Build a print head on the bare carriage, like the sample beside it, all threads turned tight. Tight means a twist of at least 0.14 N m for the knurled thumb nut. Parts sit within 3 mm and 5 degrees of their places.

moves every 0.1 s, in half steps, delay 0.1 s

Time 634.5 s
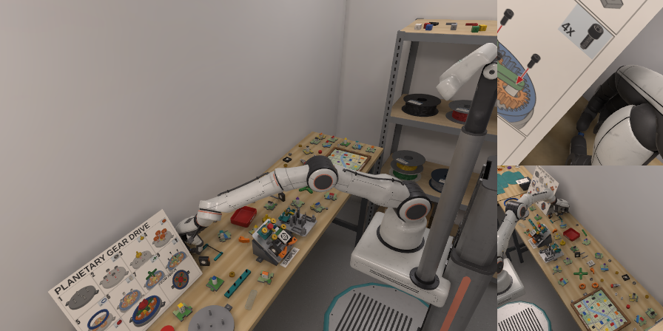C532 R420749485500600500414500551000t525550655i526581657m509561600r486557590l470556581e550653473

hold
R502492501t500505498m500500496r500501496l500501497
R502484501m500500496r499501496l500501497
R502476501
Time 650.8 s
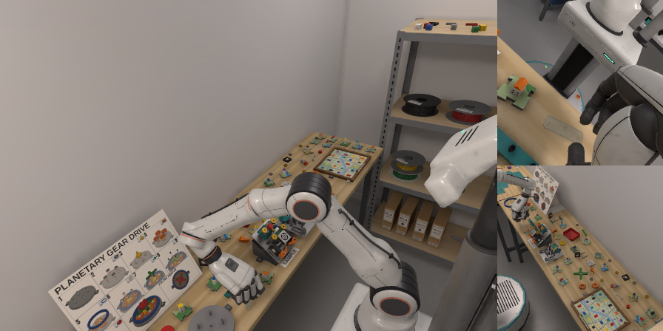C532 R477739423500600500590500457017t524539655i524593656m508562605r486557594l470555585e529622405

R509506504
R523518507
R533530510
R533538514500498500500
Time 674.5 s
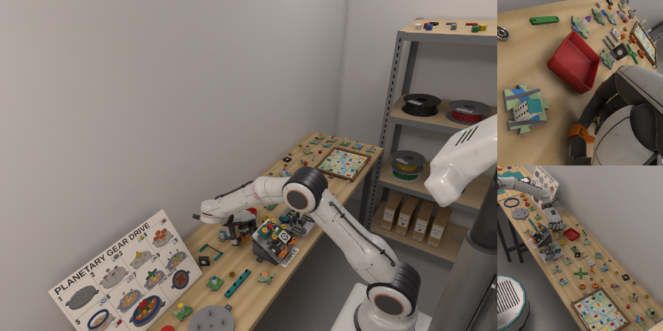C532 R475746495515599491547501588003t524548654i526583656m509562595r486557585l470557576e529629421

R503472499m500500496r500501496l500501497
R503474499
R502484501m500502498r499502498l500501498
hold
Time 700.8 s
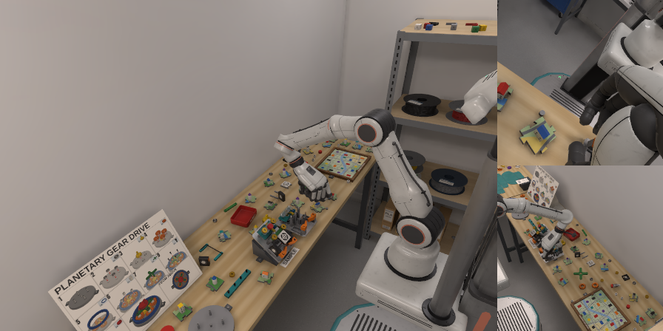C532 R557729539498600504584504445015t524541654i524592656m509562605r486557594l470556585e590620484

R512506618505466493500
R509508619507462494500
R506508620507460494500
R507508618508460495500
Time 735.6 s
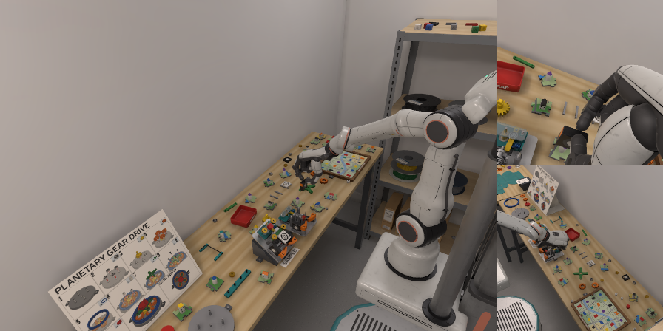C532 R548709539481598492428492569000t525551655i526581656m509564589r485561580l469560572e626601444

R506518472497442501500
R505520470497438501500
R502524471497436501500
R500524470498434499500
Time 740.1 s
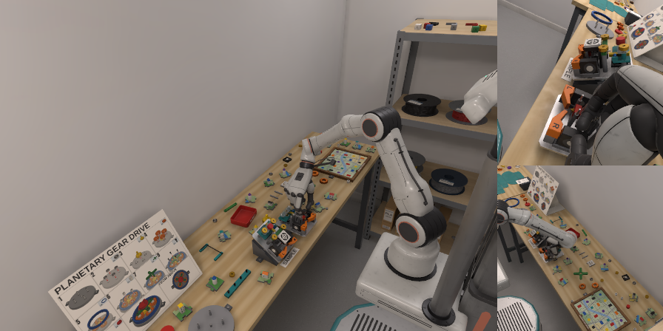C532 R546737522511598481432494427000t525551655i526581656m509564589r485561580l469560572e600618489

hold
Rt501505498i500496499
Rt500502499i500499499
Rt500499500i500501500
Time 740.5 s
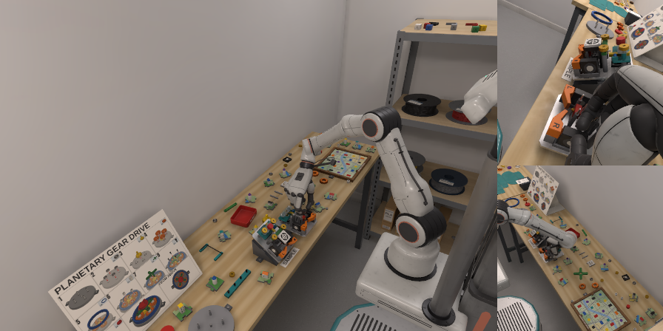C532 R546737522511598481432494427000t525551655i526581656m509564589r485561580l469560572e600618489

Rt500498500i500502500
Rt500497500i500502500
Ri500502500
R501498498i500502500
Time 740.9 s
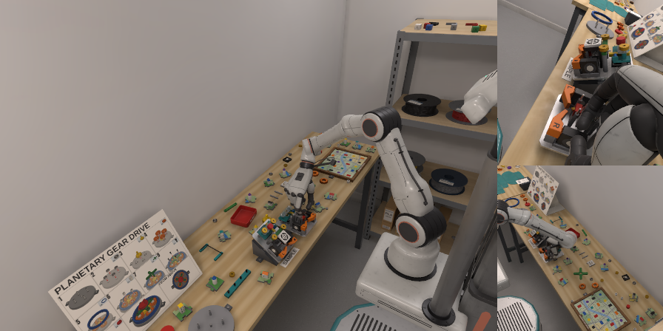C532 R546737522511598481432494427003t525549655i526583656m509564589r485561580l469560572e600618489

R501492498
R501484498
R501476498m500499505r500498503l500499502
R503470499m500497510r501499505l500497507
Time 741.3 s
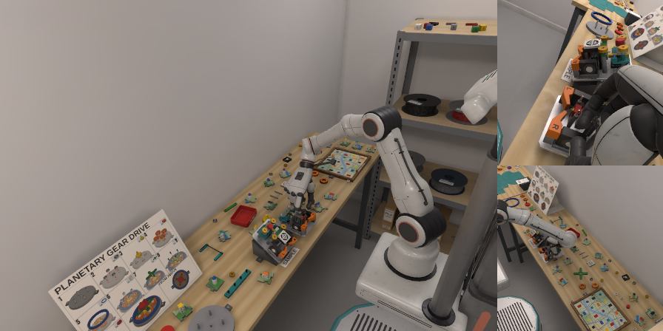C532 R546735521511598482432494427005t525548655i526585656m509564589r485561580l469560572e601617487

R503468499i499500500m500497511r501496507l500498505
R501472498m500500509r501498508l501498507
R501484498m500501507r500499507l501500504
Rm500500503r499501505l501500502
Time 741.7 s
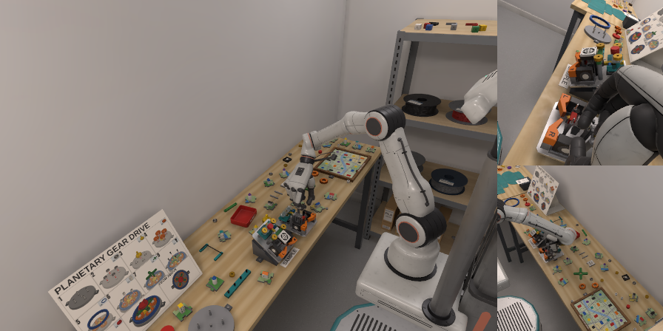C532 R546729521511598482432494427004t525548655i525585656m509561601r487557589l469557580e602615485

Rm500500503r499500503l501500502
Rr500500502
R500496500500502500500t500497500i500503500
R496480505500514500500t499492500i499509500r500500501l500499502
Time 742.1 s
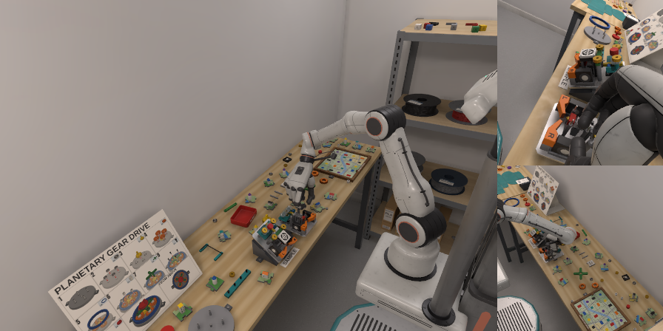C532 R546729521511598481432494427004t525548655i525585656m509561605r486557593l470556583e602615485

R488466510500530500500t499489501i499511500
R474468518502544501500
R459476525503556499500t500496500
R449484528503562499500l501500500
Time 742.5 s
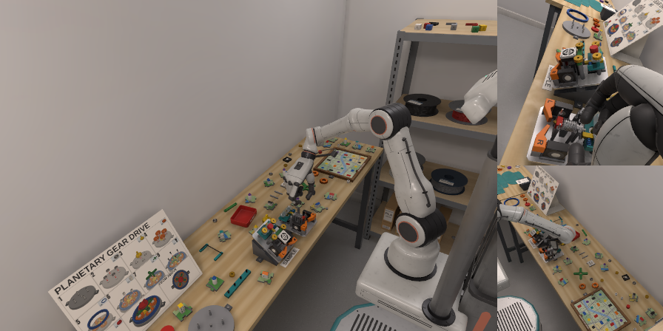C532 R541723525507598479416495447020t524537655i524596656m509561605r486557594l469556584e606612481

R442492530504564500500
R438498528504562500500
R432500528504564501500
R429502525504562500500
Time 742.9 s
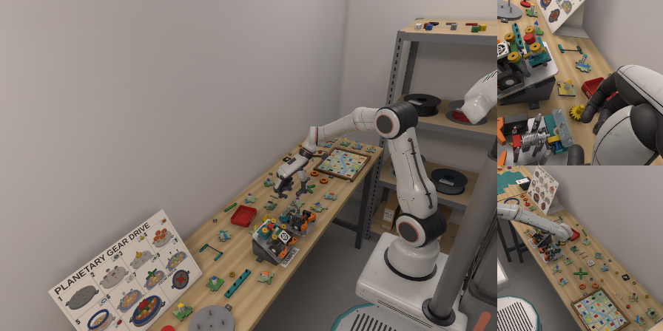C532 R527722531499598478400497492021t524537655i524597656m509561605r486557594l470556584e607610476

R428504522504562500500
R428506522506560500500
R431506519506556500500
R439506515504548500500
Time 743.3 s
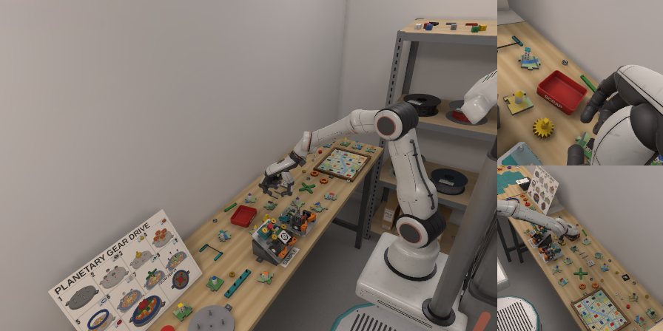C532 R511723537492598481407499537021t524537655i524597656m509561605r486557594l470556584e603609472

R449506511504538500500
R458506510504532500500
R459506508504530500500
R460506509504528501500
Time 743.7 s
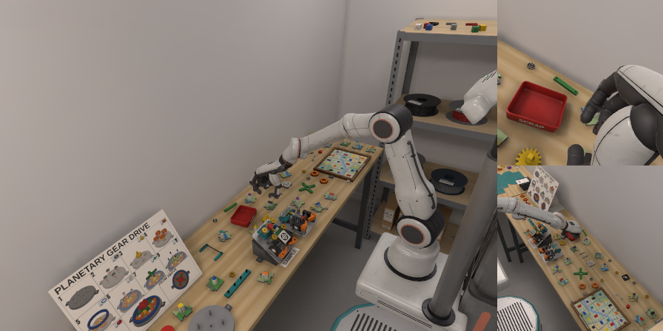C532 R500725540488598485421500562021t524537655i524597656m509561605r486557594l470556584e599610471

R465506508502526501500
R467508507503524499500
R467506507503522499500
R470506506503522499500
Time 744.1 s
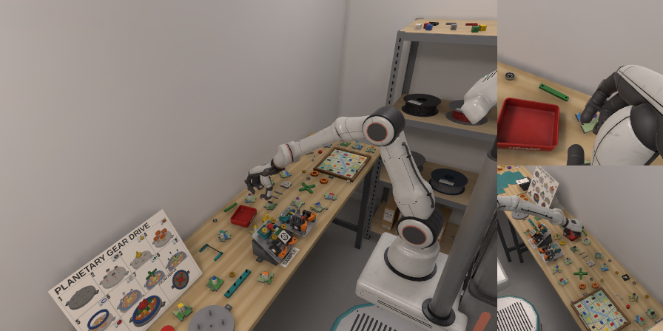C532 R492727542486598488435500576021t524537655i524597656m509561605r486557594l470556584e594612471

R469508508503522499500
R465508508502524501500
R462510511502528501500
R462512511501528498500
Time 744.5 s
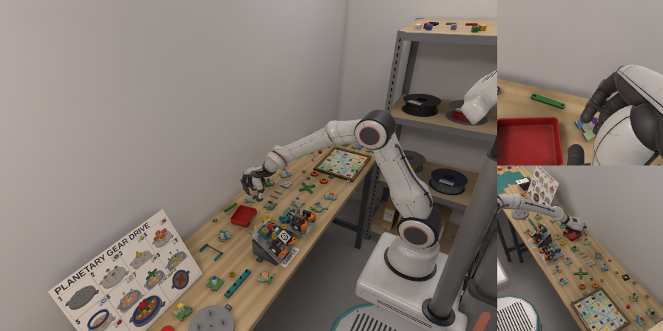C532 R484729544484598490449500586021t524537655i524597656m509561605r486557594l470556584e587616472

R462512511501528498500
R449518517501538498500
R428526522501552498500
R426532521503558499500
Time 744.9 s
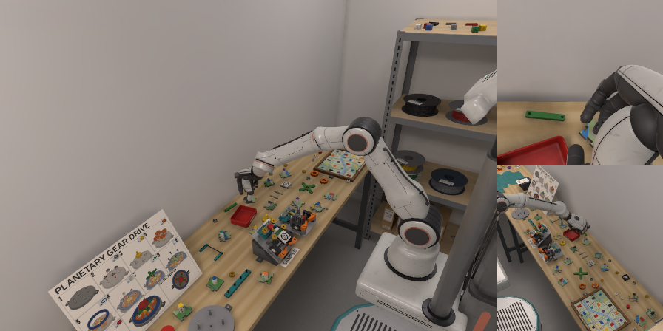C532 R473733548483598494474502597021t524537655i524597656m509561605r486557594l470556584e574626474

R438530517503558499500
R462520509502542501500
R486510503500518500500
R500500500
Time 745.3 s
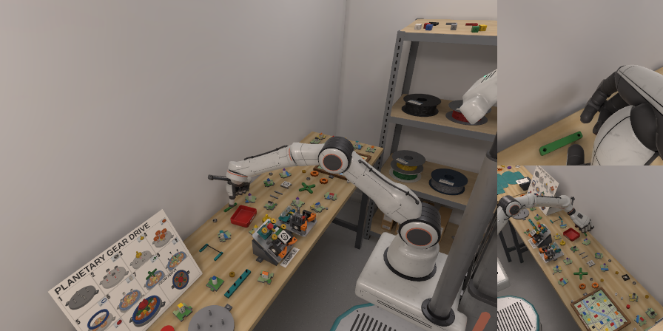C532 R461738552482598500510502600021t524537655i524597656m509561605r486557594l470556584e561639475

hold
hold
R501508498
R497522497
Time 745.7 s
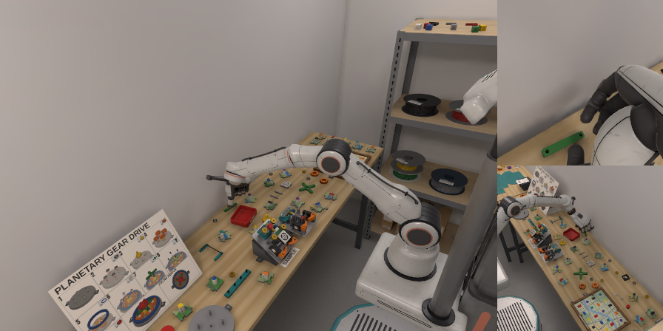C532 R461738552483598500510502600021t524537655i524597656m509561605r486557594l470556584e561639475

R493534497
R489540500
R493534502502498501500
R497524501
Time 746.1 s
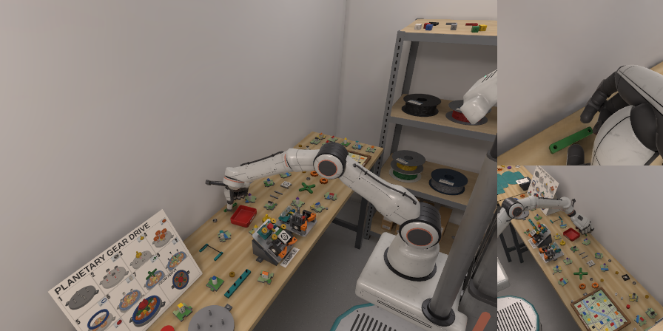C532 R459746551483599500509502600021t524537655i524597656m509561605r486557594l470556584e558644476

R503512499
R503504499
hold
R502498501
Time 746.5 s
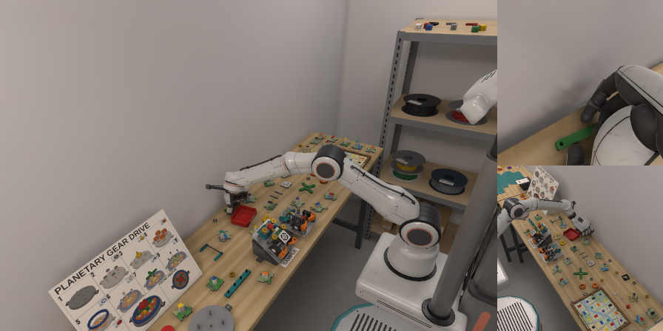C532 R458749551483599500509501600021t524537655i524597656m509561605r486557594l470556584e557645476

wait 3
R504496501
hold
R502496501
hold
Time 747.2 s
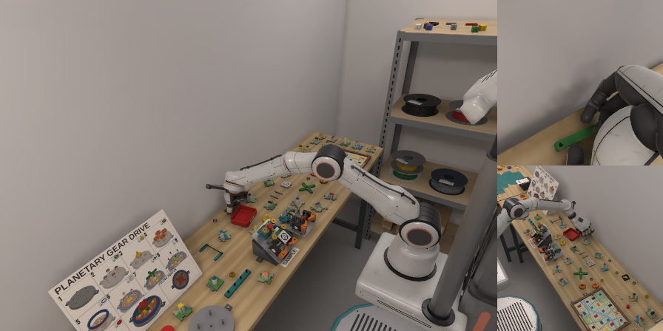C532 R458749552483598500509501600021t524537655i524597656m509561605r486557594l470556584e558645477

hold
Rt500504500i500497500
Rt500506500i500495500
Ri500495500
Ri500495500
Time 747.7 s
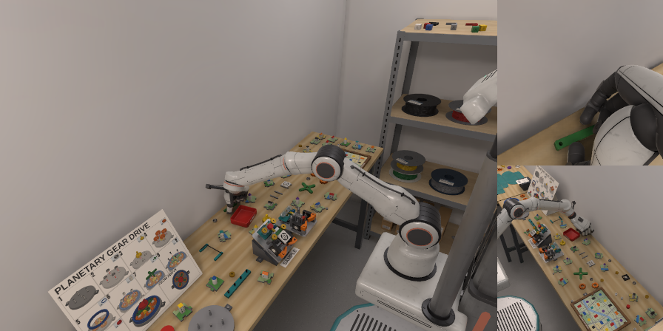C532 R458749552483598500509501600014t524542655i524593657m509561605r486557594l470556584e558645477

Ri500495500
Rt500501500i500495500
Rt500502500i500495500
Rt501503500i501495500
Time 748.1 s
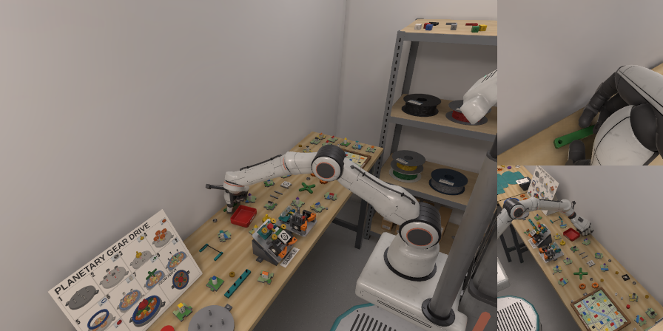C532 R458749552483598500509501600009t524544655i525587657m509561605r486557594l470556584e558645477

Rt501504500i501495500
Rt500504500i501495500
Rt500504500i501495500
Rt499504500i500495500
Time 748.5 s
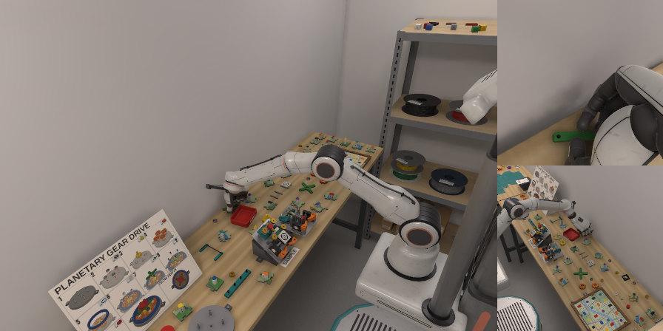C532 R458749552483598500509501600002t524548655i526581657m509561605r486557594l470556584e558645477

Rt500504500i500495500
Rt500504500i500494500
Rt500500499i500498499
Rt501502498i501497498r500500499
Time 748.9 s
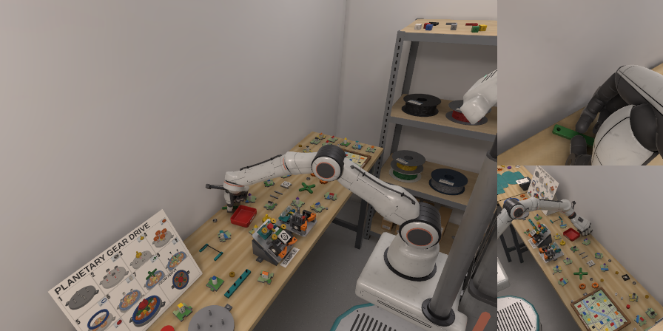C532 R458749552483598500509501600000t524550656i526578658m509561605r486557594l470556584e558645477

Rt501505497i501495496m500500496r500500496l500501497
Rt501506497l501501496
Rt501507497i501494497m500500495r500500496
Rm500500495r500500496l501501497
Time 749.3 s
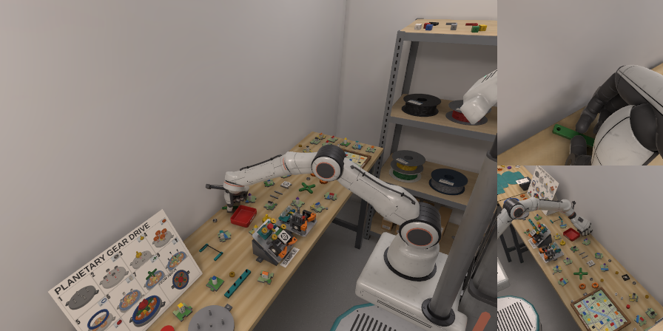C532 R458749552483598500509501600000t525550655i526578657m509561601r486557590l470557581e558645477

Rt500507497r500500496l501501497
Rm500500496r500501496l500501497
Rm500500496r500501496l500501497
R502492501
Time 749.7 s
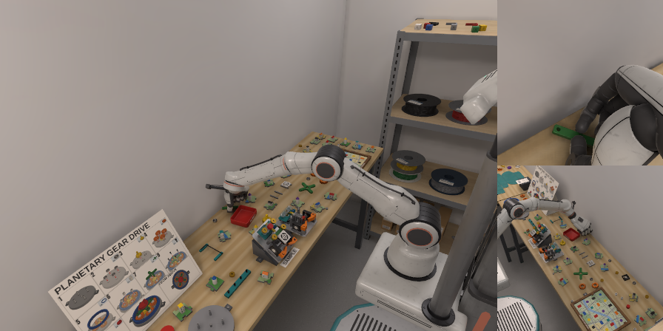C532 R458749552483598500509501600000t524550655i526578657m509562595r486558585l470558577e558645477

R502484501m500500496r500501496l500501497
R503474499
R503472499m500501497r499501497l500501497
R503472499
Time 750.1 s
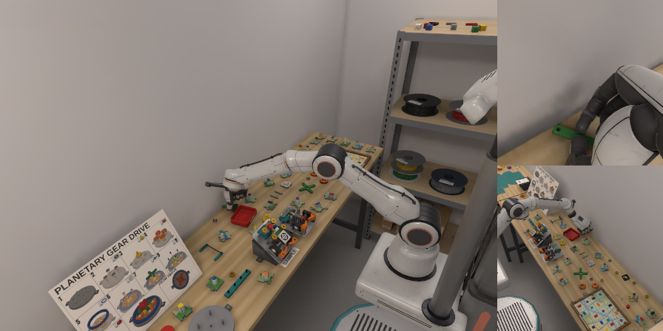C532 R459745552483598500509501600000t524550655i526578657m509562591r486559581l469559574e559643476

R502474501m500502498r499502498
R502484501
hold
hold
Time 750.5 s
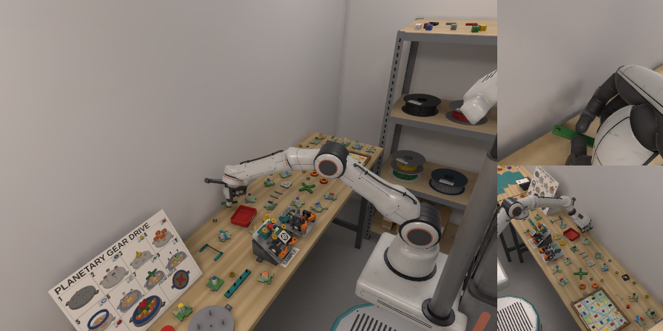C532 R458741552483598500509501600000t524550655i526578657m509564589r485560580l469560572e559642476

hold
R512474496500516500500
R528452489500532500500
R549442478500546500500
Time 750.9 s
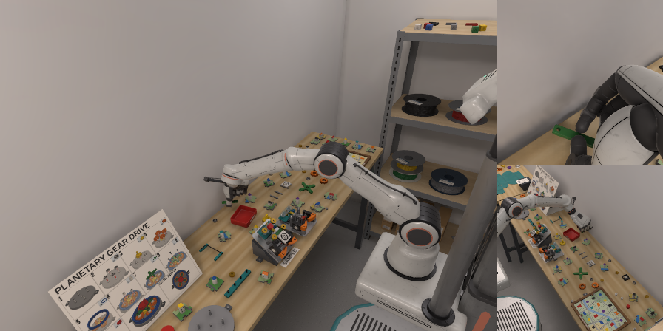C532 R461737551482598502520501598000t524550655i526578657m509564589r485560580l469560572e560640474

R570448468500558500500
R584456463498562499500
R592464460499564497500
R594470454499564497500
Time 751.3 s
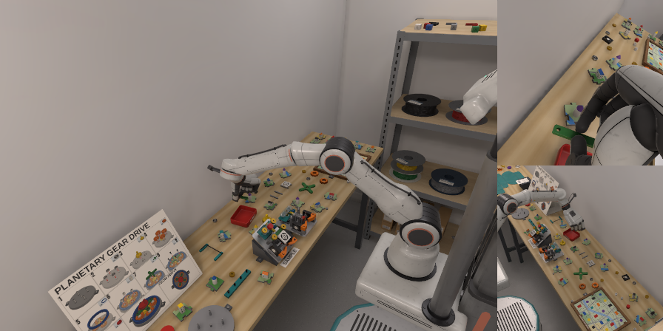C532 R478727544484598510562503579000t524550655i526578657m509564589r485560580l469560572e564633470

R595474450499564497500
R599478452497564497500
R599482452498566495500
R597484453498566495500
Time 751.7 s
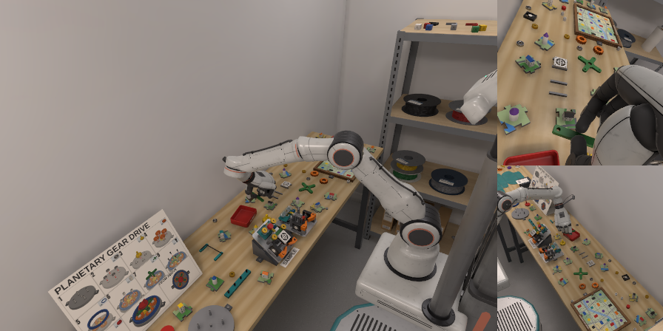C532 R499722534489598516591503541000t524550655i526578657m509564589r485560580l469560572e569627467

R592488453497564497500
R590490455497566497500
R583494456497566497500
R574498462499566497500
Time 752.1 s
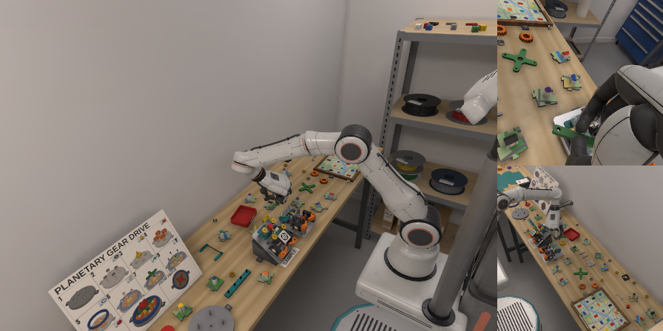C532 R519721524498598518600504493000t524550655i526578657m509564589r485560580l469560572e574622468

R566502467499564497500
R557508474496564499500
R546516479496564499500
R531526486498558499500
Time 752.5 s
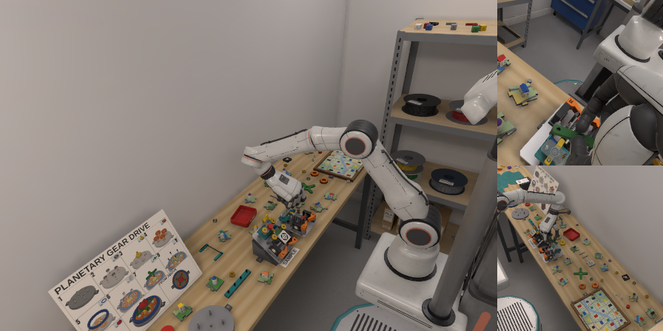C532 R531723518506598517585503448000t524550655i526578657m509564589r485560580l469560572e578621472

R521532491498548499500
R512522496498528499500
hold
hold
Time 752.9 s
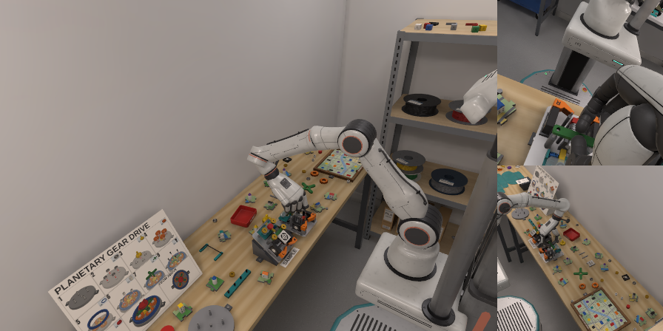C532 R533728517511598514571503429000t524550655i526578657m509564589r485560580l469560572e578623475

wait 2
R503500499
R503504499
R503506499
R503508499
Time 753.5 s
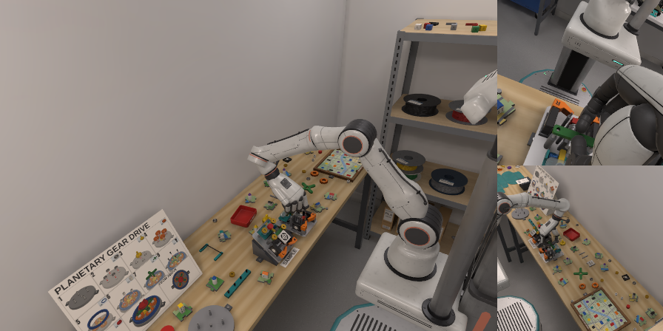C532 R534728517511598514571503430000t524550655i526578657m509564589r485560580l469560572e578623475

R503508499
hold
R502502501
R502504501
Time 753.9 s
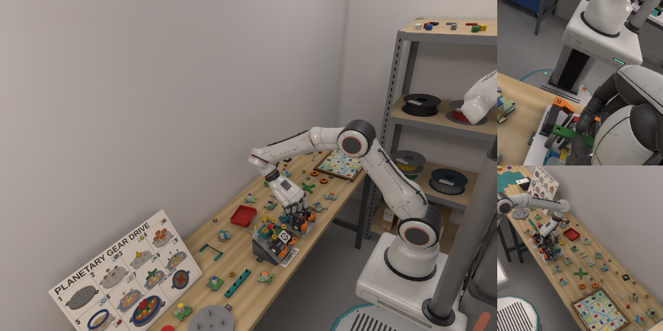C532 R534730517511598514571503430000t524550655i526578657m509564589r485560580l469560572e578623476

R503504499
R503502499
R501502498
R501504498
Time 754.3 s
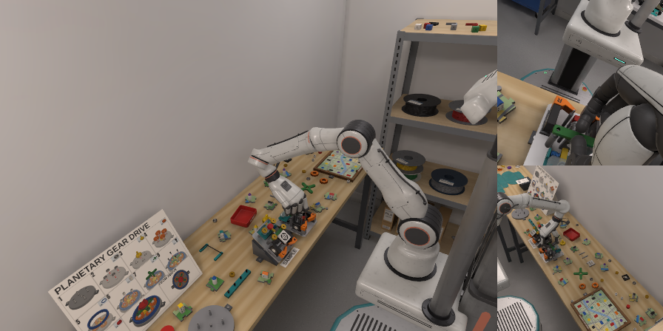C532 R534731517511598514571503430000t524550655i526578657m509564589r485560580l469560572e577623476

R502506501
R502508501
R502506501
R503504499
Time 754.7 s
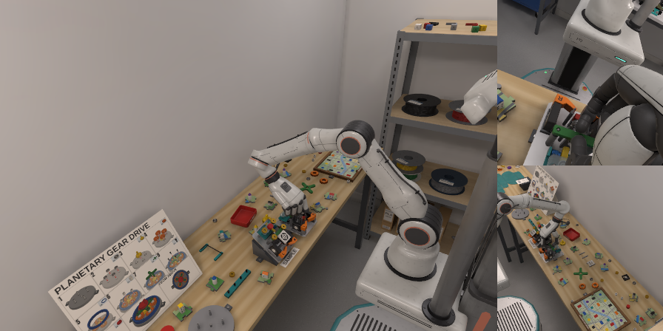C532 R534733517511598514571502430000t524550655i526578657m509564589r485560580l469560572e577624476

hold
hold
hold
Rt501503499i501497498
Rt500499500i500499500
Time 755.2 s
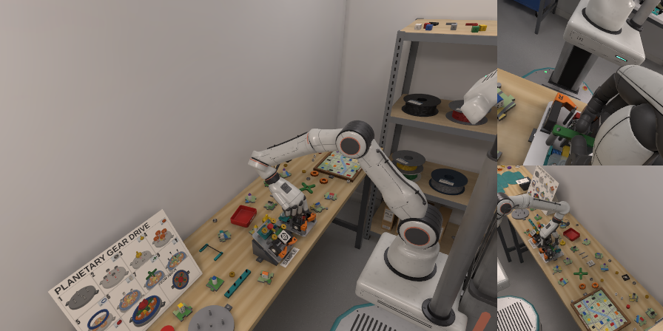C532 R534733516511598514571503430000t524550655i526578657m509564589r485560580l469560572e577624476

Ri500501500
R502498501t500498500i500502500
Rt500497500i500503500
Rt500499500i499505500m500498507r500500504l501497504
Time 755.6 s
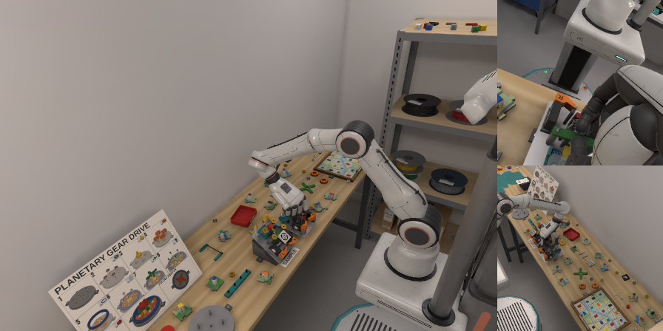C532 R534733517511598514571503430002t524548655i526580657m509564589r485560580l469560572e577624476

Rt500502500m500499508r500498505l500498504
Rm500500508r500497510l501497508
R503494499i500500499m499500509r500499506l501499505
R503488499r500500505l501500503
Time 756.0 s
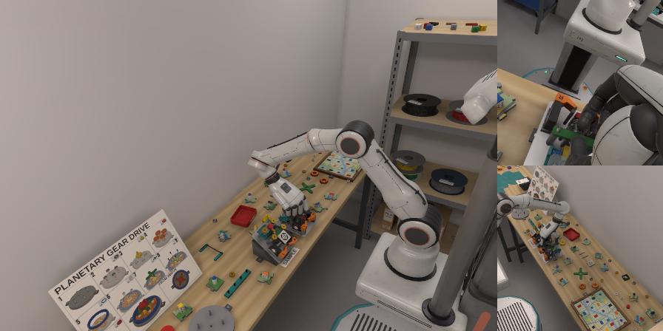C532 R534733517511598514571503430002t524550655i526583657m509562599r486558589l469556580e577624476

R503478499m500499505r500500503l501500502
R502466501m500500503r500500503l500500502
R500470500r500500503l500500502
R502486501r500499502l500500502
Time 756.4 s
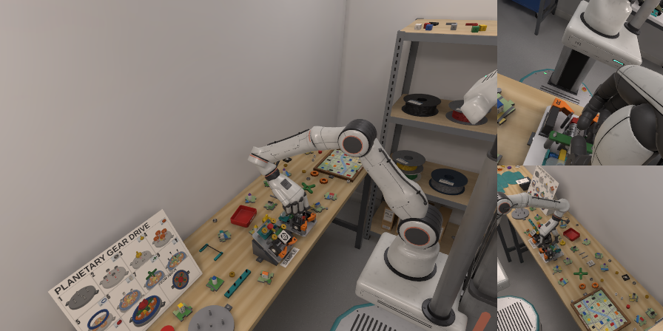C532 R534727517510598514571503430001t524550655i526583657m509561605r486558592l469556582e579622475

R503496499500500500500
hold
Rl501499501
R502500501
hold
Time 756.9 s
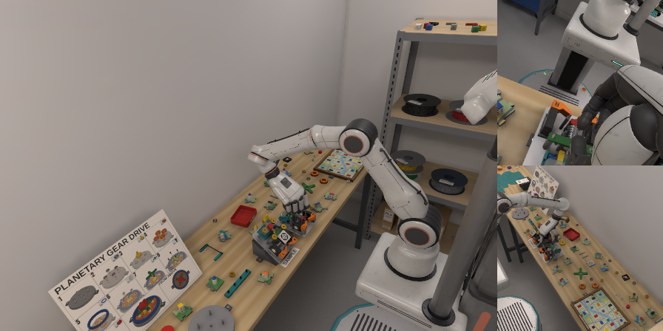C532 R534727516510598514571503430001t524550655i526583657m509562605r486557594l470555584e579622475

R502500501
hold
R503500499
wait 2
R490474492499486502500t500497500i499503500
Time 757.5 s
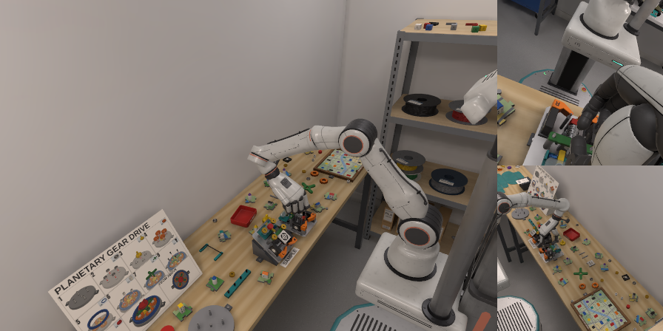C532 R534727517510598514571503430001t524550655i526583657m509562605r486557594l470555584e579622475

R476450485497470501500t500492500i499508500
R452436467497456503500t500491500i499509500
R431436455495448502500
R417440443496442500500
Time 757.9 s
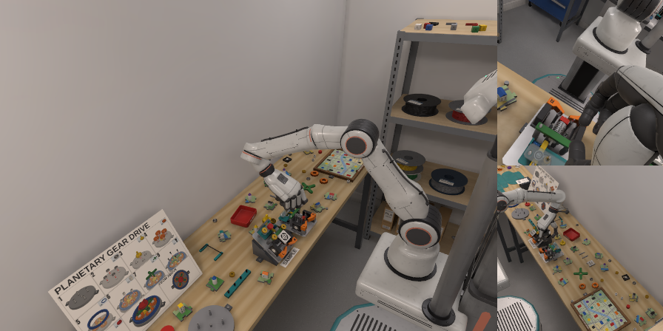C532 R523715510504599513589503455014t524541655i525592657m509562605r486557594l470555584e577620468

R412454439496440500500
R409472436496440500500
R408486433494440500500
R408502431494440498500
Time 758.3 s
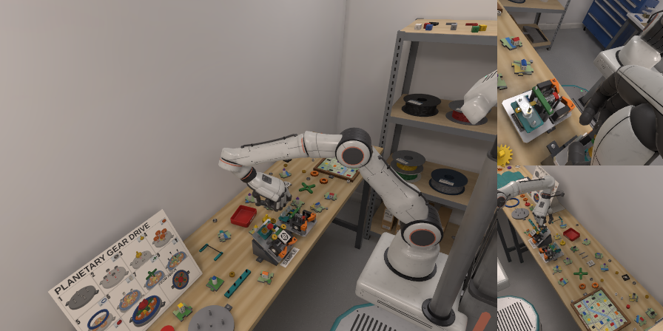C532 R503708496499600509600501499016t524540655i525593657m509562605r486557594l470555584e568625459

R409514430496440499500
R411526428496440500500
R414534427494438500500
R420542427496440500500
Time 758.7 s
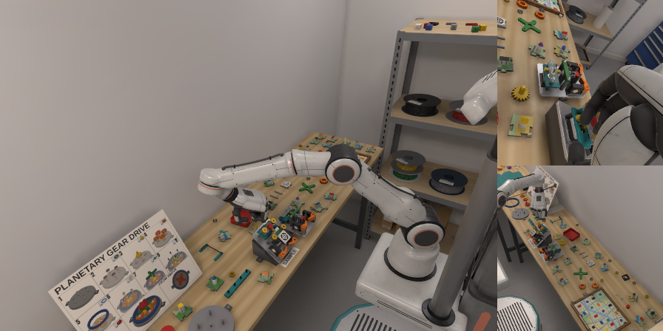C532 R483713480498600505590499543016t524540655i525593657m509562605r486557594l470555584e558633449

R426548423496440500500
R437550417496438499500
R449552413496442499500
R469560412496454500500
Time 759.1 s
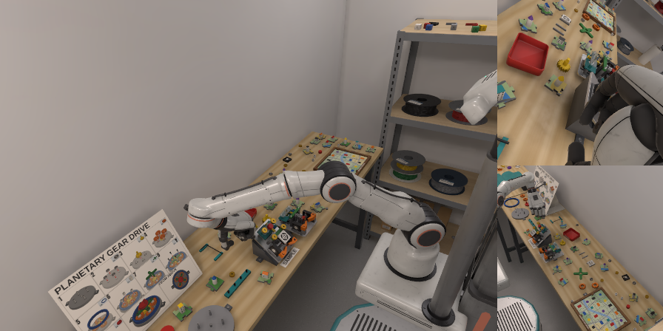C532 R469724462501600501563499578016t524540655i525593657m509562605r486557594l470555584e553640438

R489566421497470501500
R501566447
R505556474499496504500
R505534491
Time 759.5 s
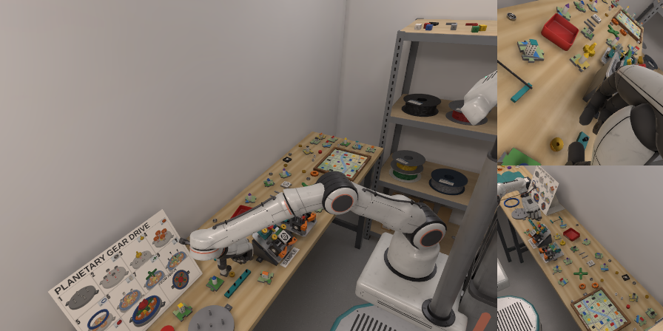C532 R468738450501600501551499586016t524540655i525593657m509562605r486557594l470555584e552642432

hold
hold
hold
hold
